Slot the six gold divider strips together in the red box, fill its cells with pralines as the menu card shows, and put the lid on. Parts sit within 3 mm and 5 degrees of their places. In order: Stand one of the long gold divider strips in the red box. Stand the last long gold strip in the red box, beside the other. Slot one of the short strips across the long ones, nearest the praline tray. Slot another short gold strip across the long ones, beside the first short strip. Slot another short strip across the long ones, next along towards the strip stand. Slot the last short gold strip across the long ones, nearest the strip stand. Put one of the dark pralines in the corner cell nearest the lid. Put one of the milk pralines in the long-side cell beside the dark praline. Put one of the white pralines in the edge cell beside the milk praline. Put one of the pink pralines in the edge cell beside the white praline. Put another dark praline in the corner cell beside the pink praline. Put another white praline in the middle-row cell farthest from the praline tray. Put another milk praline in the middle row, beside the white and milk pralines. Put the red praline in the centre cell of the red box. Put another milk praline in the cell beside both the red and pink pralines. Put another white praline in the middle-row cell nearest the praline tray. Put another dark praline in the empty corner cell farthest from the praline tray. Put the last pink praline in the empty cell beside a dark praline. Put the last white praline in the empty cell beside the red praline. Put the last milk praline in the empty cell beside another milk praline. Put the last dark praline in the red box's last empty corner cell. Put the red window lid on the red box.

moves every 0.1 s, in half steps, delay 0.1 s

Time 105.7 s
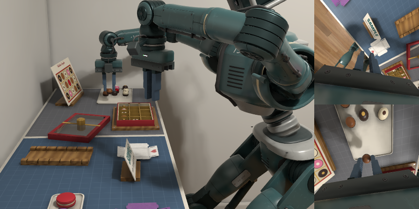C517 R452604624500600500600500508025e518544660 L496570481500600500428500570016e549521428

R548498405
R548500403
R546500405
R548500405e470478470
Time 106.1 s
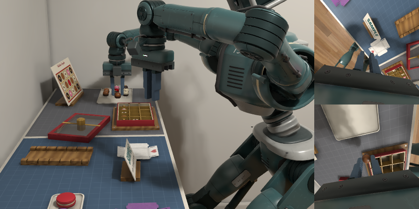C517 R463602604500600500600500508025e515541657 L496570481500600500428500570016e549521428

R548500405498500500500e467474464
R546502405
R546506405
R541512416
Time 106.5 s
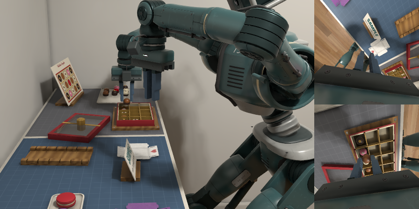C517 R474603583500600500600500508025e508537649 L496570481500600500428500570016e549521428

R535520431
R521530459
R508534485
R502524498
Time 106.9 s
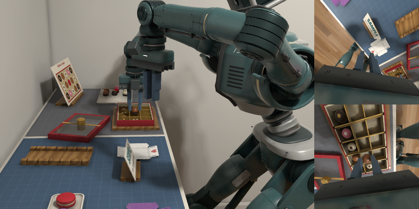C517 R482607568500600500600500508025e500536639 L496570481500600500428500570016e549521428

R500508500500498502500e500496498
hold
R498500500500500500500
hold
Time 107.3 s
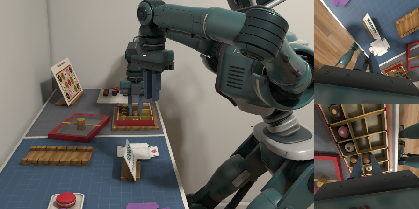C517 R482610568500600500600500509025e500536638 L496570481500600500428500570016e549521428

hold
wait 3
R500500502500500500507
hold
hold
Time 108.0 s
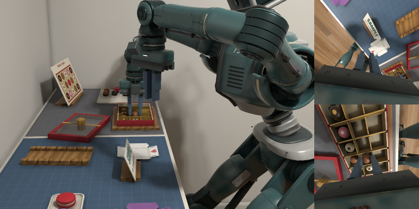C517 R482610568500600500600500508030e500536639 L496570481500600500428500570016e549521428

hold
R497492510
R492478529
R485476554
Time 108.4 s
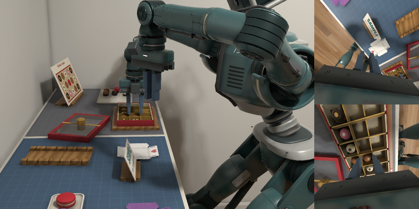C517 R481609570500600500600500508032e500536640 L496570481500600500428500570016e549521428

R479484582
R475494598
R471498603
R471498603e555518549
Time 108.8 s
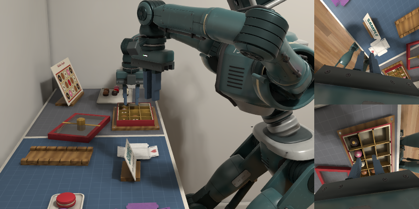C517 R476606588500600500600500508032e510539652 L496570482500600500428500570016e549521428

R473500602
R473500602502500498500
R473502602
R473502602
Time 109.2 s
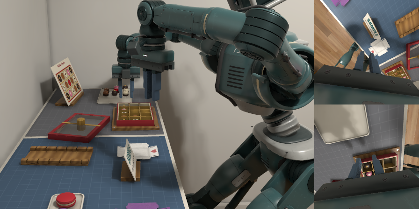C517 R469606611500600500600500509032e522544662 L496570481500600500428500570016e549521428

R473500600
R471500603
R473500602
R473500602
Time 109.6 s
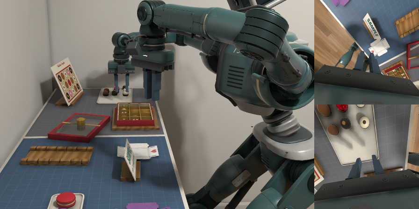C517 R463606633500600500600500509032e529549667 L496570481500600500428500570016e549521428

R473500600
R474504594
R477508586e491494495
R481510569500500500500e487488494
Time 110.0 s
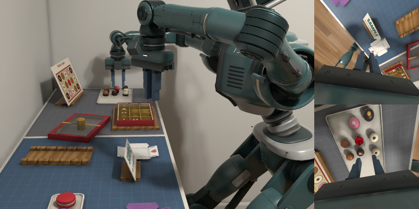C517 R457606654500600500600500509032e531550668 L496570481500600500428500570016e549521428

R485510550e485492494
R490510532502500500500e489498495
R496506515e496504499
Re500502500
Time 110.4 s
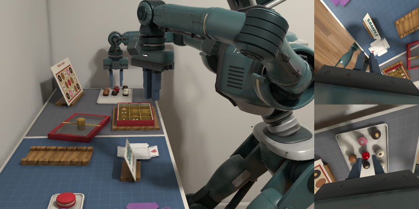C517 R453609664500600500600500508032e529549666 L496570482500600500428500570016e549521428

hold
hold
R500520498
R498536498500500500497
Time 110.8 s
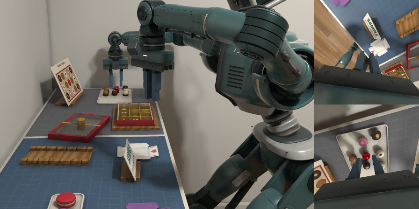C517 R453609664500600500600500508032e528549666 L496570481500600500428500570016e549521428

R498528500
R500508500500500500497
hold
R500498500500500500497
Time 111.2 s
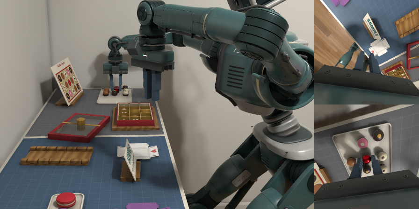C517 R453614664500600500600500508026e528550666 L496570481500600500428500570016e549521428

R500500500
hold
hold
R502478488
R508458471
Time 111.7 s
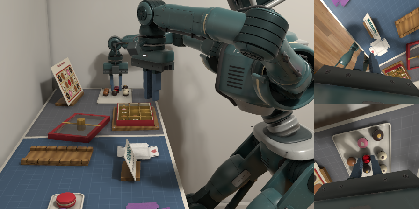C517 R453614664500600500600500508025e528550666 L496570481500600500428500570016e549521428

R517454443
R524462422
R528474409
R529484403
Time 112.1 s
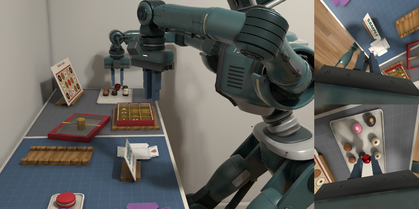C517 R457605653500600500600500509025e531549667 L496570481500600500428500570016e549521428

R529492401
R529498401498500500500
R529500401e487482492
R529500399e476480487
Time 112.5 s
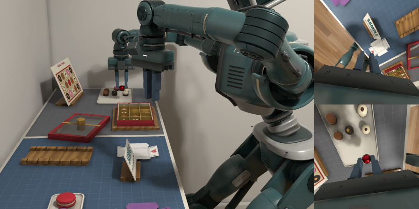C517 R464603631500600500600500509025e530549667 L496570481500600500428500570016e549521428

R527498402500500500500e469480482
R529502401500500500500
R527500402
R529500401
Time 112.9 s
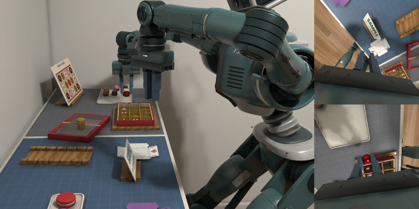C517 R471603609500600501600500508025e523544663 L496570481500600500428500570016e549521428

R529502401498500500500
R527506404e450472454
R525512414e451474450
R521520429
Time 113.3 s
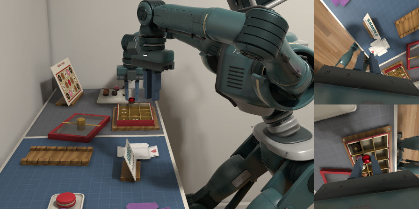C517 R478603588500600501600500508025e513539654 L496570481500600500428500570016e549521428

R513530458498500500500
R504534487
R500524500
hold
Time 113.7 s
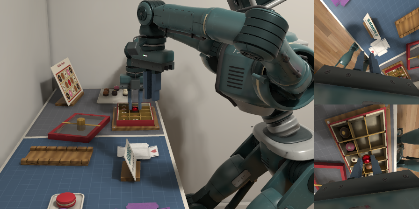C517 R481609578500600500600500508025e506538647 L496570481500600500428500570016e549521428

hold
hold
hold
R500498500
hold
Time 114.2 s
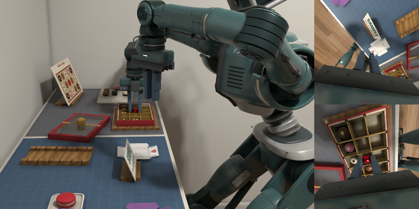C517 R481610578500600500600500508025e506539647 L496570481500600500428500570016e549521428

hold
hold
R500500500500500500507
hold
hold
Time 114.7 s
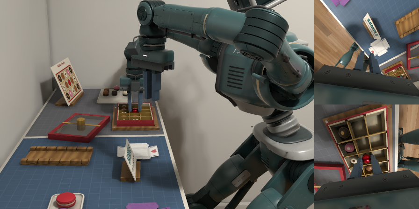C517 R481610578500600500600500508030e506538647 L496570481500600500428500570016e549521428

hold
R495494509
R489480526
R480476549
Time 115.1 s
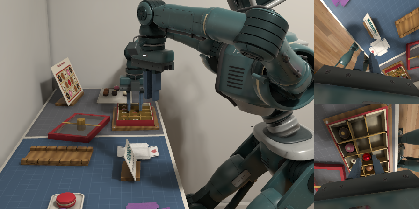C517 R481609579500600500600500508032e506538648 L496570481500600500428500570016e549521428

R469484573
R463494586
R462498592e541514535
R462500592502500500500
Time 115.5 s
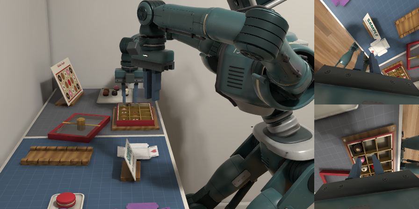C517 R474606593500600499600500508032e515541656 L496570482500600500428500570016e549521428

R460500592
R462502592
R462500592
R460500592
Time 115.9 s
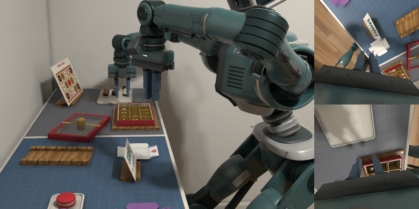C517 R465606613500600500600500508032e522545662 L496570481500600500428500570016e549521428

R460500592500500498500
R462500592
R462500592e498496498
R462500590
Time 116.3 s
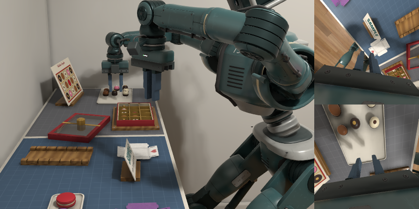C517 R456606633501600499600499508032e524547664 L496570481500600500428500570016e549521428

R460500590
R463504584
R467506573
R474508560
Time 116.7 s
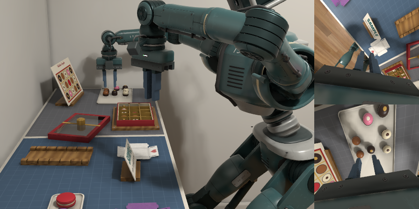C517 R447606653500600499600500508032e521546662 L496570482500600500428500570016e549521428

R480512545
R488510528
R493504511
hold
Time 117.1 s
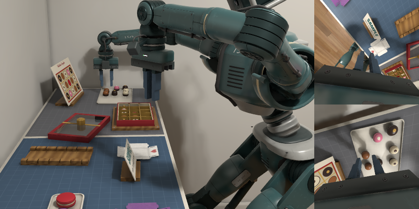C517 R442608663500600500600500509032e517547659 L496570482500600500428500570016e549521428

hold
hold
R500514500
R500526500
